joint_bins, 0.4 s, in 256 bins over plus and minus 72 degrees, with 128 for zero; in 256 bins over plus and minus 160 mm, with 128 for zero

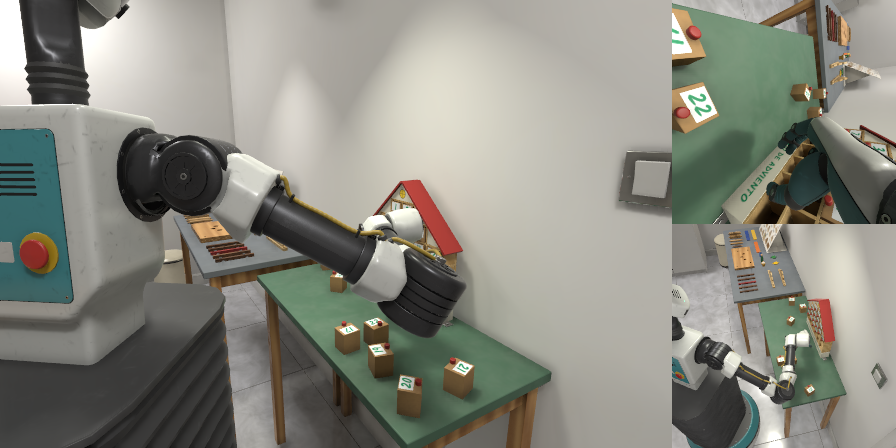R joints -1 61 109 54 -53 -47, 483 -471 115, 35 -45 -82, 61 78 -17, 48, tips 15 15 124, 24 79 125, 7 78 125, -10 40 66, -22 39 60. Torso joints 284. Base. Camera -440 -421 506, 96 12 -24, 12 -99 -2

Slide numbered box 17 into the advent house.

129 142 119 169 119 112 128 128 128 128 128 128 128 128 128 128 128 128 128 128 128 128 128 128 128 128
